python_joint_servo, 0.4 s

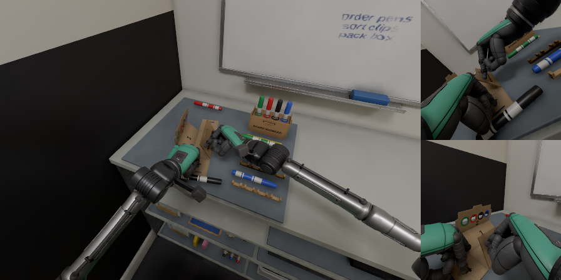R joints 39 40 -52 101 38 -17 51, 563 -11 63, 21 71 -67, 90 13 42, 0, tips 21 44 80, 17 47 124, 6 44 74, -10 40 66, -22 39 60. L joints 15 21 -32 115 5 -48 19, 515 27 22, 38 -18 -91, -83 37 -42, 0, tips 21 -44 80, 17 -48 125, 7 -43 74, -10 -40 66, -23 -39 60. Torso joints 234. Base. Head -2 36. Camera 144 -3 490, 72 -3 -69, -3 -100 0
right.servo_j([0.687, 0.703, -0.916, 1.755, 0.655, -0.293, 0.893])
right.gripper.move(0.000)
right.move_thumb(0.021, 0.044, 0.080)
right.move_index(0.017, 0.047, 0.124)
right.move_middle(0.006, 0.044, 0.074)
right.move_ring(-0.010, 0.040, 0.066)
right.move_little(-0.022, 0.039, 0.060)
left.servo_j([0.254, 0.358, -0.563, 2.004, 0.086, -0.846, 0.331])
left.gripper.move(0.000)
left.move_thumb(0.021, -0.044, 0.080)
left.move_index(0.017, -0.048, 0.125)
left.move_middle(0.007, -0.043, 0.074)
left.move_ring(-0.010, -0.040, 0.066)
left.move_little(-0.023, -0.039, 0.060)
torso.move(0.234)
base.move(0.000, 0.000, 0.000)
head.move(-0.035, 0.632)

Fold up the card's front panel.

right.servo_j([0.769, 0.700, -1.027, 1.679, 0.781, -0.176, 0.860])
right.move_index(0.017, 0.050, 0.125)
left.servo_j([0.255, 0.355, -0.568, 1.984, 0.087, -0.842, 0.329])
left.move_index(0.017, -0.047, 0.124)
left.move_middle(0.007, -0.043, 0.075)
left.move_little(-0.022, -0.039, 0.060)
